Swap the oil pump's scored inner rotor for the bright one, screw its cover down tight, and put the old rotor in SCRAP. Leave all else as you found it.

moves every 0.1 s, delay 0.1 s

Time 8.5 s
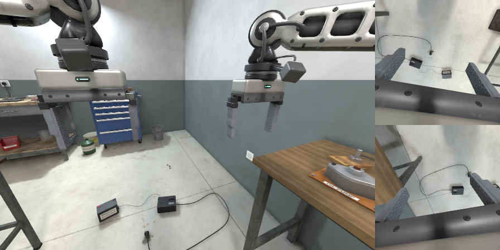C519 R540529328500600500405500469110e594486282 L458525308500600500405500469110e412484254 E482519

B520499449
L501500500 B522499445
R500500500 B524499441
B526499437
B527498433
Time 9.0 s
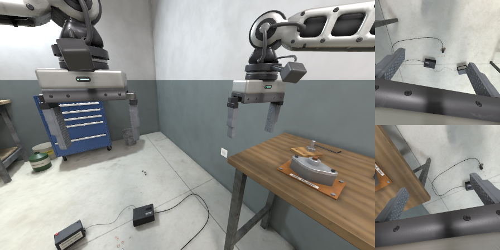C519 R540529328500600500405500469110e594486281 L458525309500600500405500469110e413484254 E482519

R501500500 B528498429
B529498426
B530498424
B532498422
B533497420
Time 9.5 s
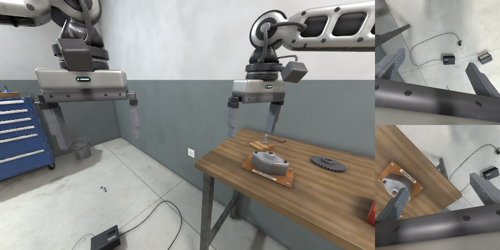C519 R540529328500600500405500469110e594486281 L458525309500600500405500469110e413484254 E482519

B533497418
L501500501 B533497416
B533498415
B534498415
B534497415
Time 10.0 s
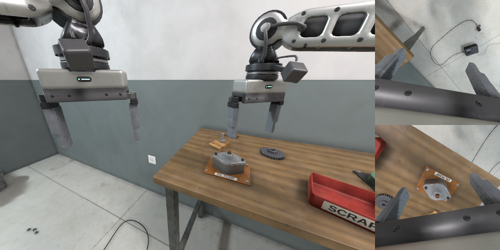C519 R540529328500600500405500469110e594486281 L458525309500600500405500469110e413484255 E482519

B534497415
B534497416
L500500499 B534498417
B533498419
B532498420
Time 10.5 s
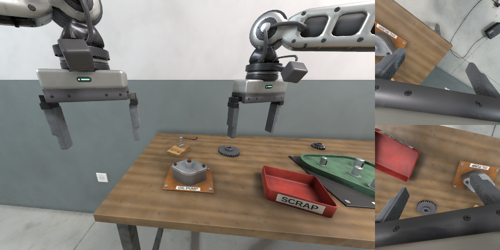C519 R540529328500600500405500469110e594486281 L458525309500600500405500469110e413484254 E482519

B531497422
B530497424
B529498427
B528499431
B526499434
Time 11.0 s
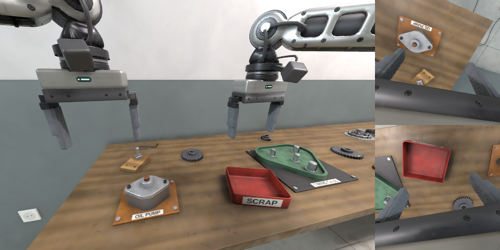C519 R540529328500600500405500469110e594486281 L458525309500600500405500469110e413484254 E482519

B525498438
R500500500 B524498441
B522499446
L499500500 B520500450
B518499455
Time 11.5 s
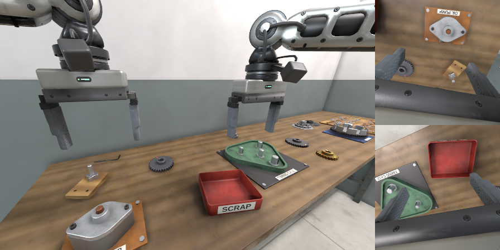C519 R540529328500600500405500469110e594486281 L458525309500600500405500469110e413484254 E482519

B516499460
R500500500 B514499466
B512500471
B509500476
B507500481
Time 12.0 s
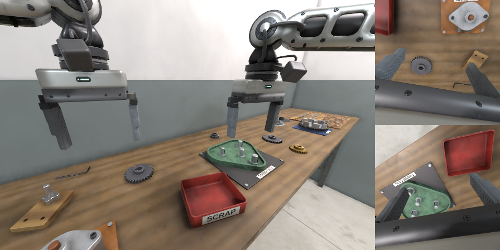C519 R540529328500600500405500469110e594486281 L458525309500600500405500469110e413484254 E482519

L500500499 B505500487
R499500500 L499500499 B503500493
hold
hold
hold
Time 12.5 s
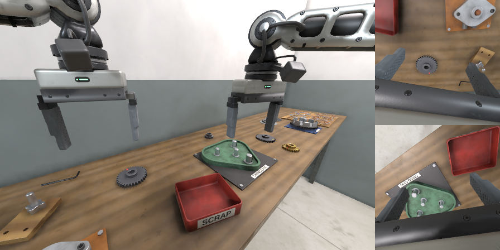C519 R540529328500600500405500469110e594486282 L458525308500600500405500469110e412484254 E482519

hold
R500499500 L500499500
R500494500e500494500 L500494500e500494500
R500486500e500486500 L500486500e500486500
R500479500e500480500 L500479500e501480500
R500474500e499478499 L500475500e502478500
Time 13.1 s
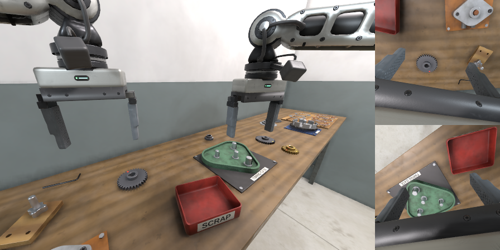C519 R540528328500600500405500469110e594486281 L458525308500600500405500469110e412484254 E482519

R500475500e499478499 L500475500e501479500
R500479500e500479500 L500479500e500480500
R500481500e500480500 L500481500e500480500
R500482500e501481500 L500482500e500480500
R500481500e501480500 L500481500e500480500
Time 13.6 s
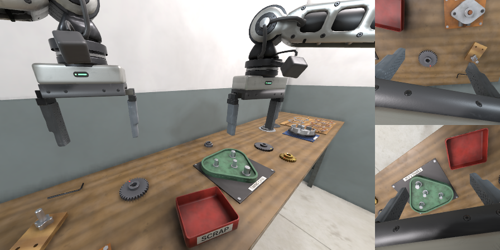C519 R540527328500600500405500469110e593485281 L458524308500600500405500469110e413484254 E482519

R500480500e500480500 L500480500e500480500
R500483500e501481500 L500483500e499481500
R500490500e502485501 L500489500e498484500
R500497500
hold
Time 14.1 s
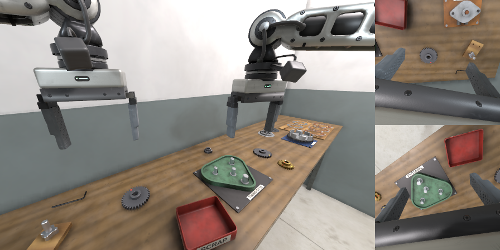C519 R540529328500600500405500469110e594486282 L458526308500600500405500469110e412484254 E482519

hold
hold
hold
E507505
E529520
E561541
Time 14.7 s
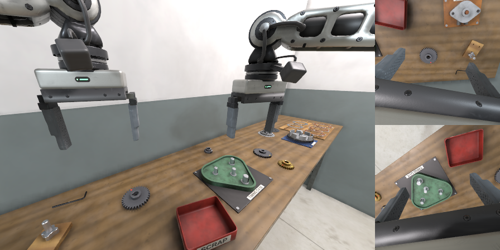C520 R541529327500600500404500471110e595486280 L459525309500600500404500471110e413484256 E483520

E591562
E609574
E607573
E587559
E553536
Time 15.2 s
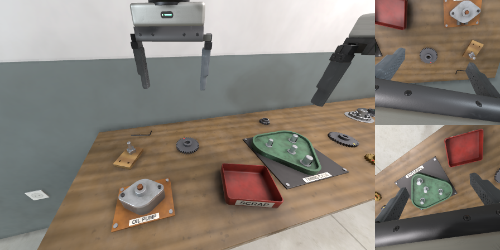C539 R583522299500600500402500519110e608479232 L502518322500600500402500519110e436477296 E511539

hold
hold
hold
hold
hold
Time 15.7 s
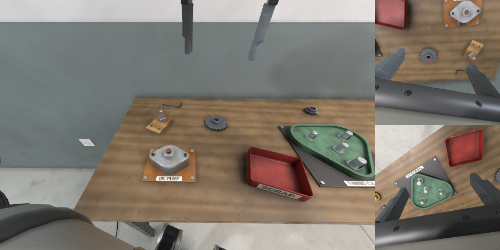C544 R592520288500600500405500532110e607477219 L514516322500600500405500532110e445475305 E519544

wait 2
R501500499
R503499498501502500500
R506499496501503500500
R508499493502504501500
R510499491503506501500
R512500489503508502500e504506483
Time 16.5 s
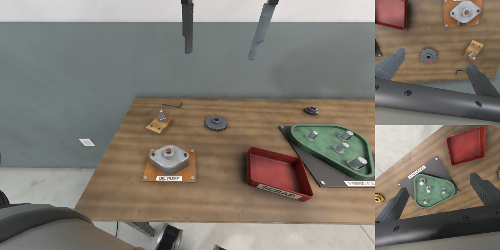C544 R595519285499600503408498538110e609479214 L514516322500600500405500532110e445475305 E519544

R514501488503509502500e505507481
R515502486504509503500e507511479
R516503485504510503500e508515478
R515505485504510504500e508519478
R513508485504510505500e509522478
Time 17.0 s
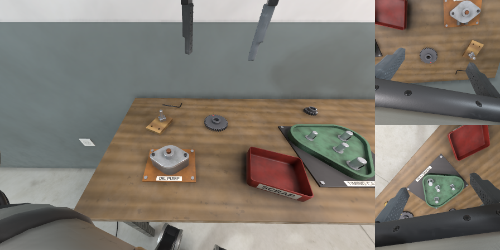C544 R603521278494599511416489554110e613486203 L514516322500600500405500532110e445475305 E519544

R511510485505510506500e510525478
R508512487505510507500e510528480
R505514490505509508500e510532483
R501516493505508509500e510535486
R497517497505506509500e511538492
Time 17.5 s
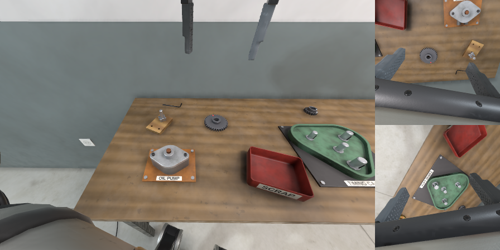C544 R607528271483596523430472566110e619503192 L514516322500600500405500532110e445475305 E519544

R492518501504504509500e511539499
R486518505504503510500e510539505
R480516509504501509500e510538510
R475513513504498508500e509537517
R469510516504496507500e508534525 Le500500500
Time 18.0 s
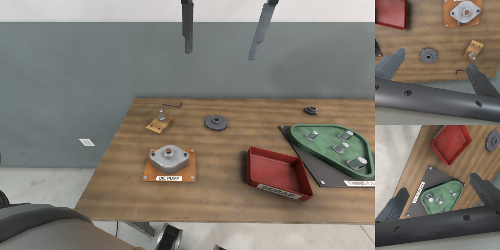C544 R598537275468589532438455565110e624525196 L514516322500600500405500532110e445475305 E519544

R467508517503496507500e506527530
R467505517501495507500e505520530
R467505515498495507500e503512532
R466504514497494506500e502508533
R465503513496493504500e501502534
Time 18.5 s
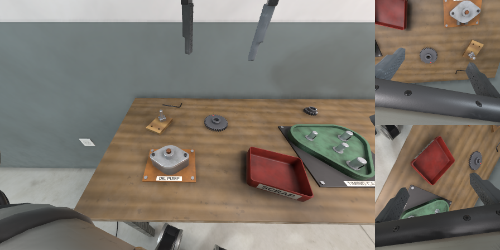C544 R580540284454585528438448559110e627535214 L514517322500600500405500532110e445475305 E519544

R465502511496493502500e500498533
R465501508496493500500e498492533
R466502506496493497500e497489533
R468502504495493495500e496483532
R471502502495494494500e494481531
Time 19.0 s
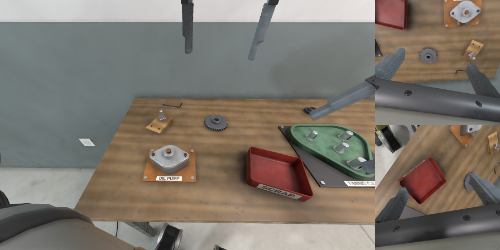C544 R561541288454588514429455555110e625530232 L514516322500600500405500532110e445475305 E519544

R475503500496495492500e492479526
R478505499496496491500e493477522
R482505499496497490500e491475521
R486505498497498490500e490476518
R489505497497499489500e489475516
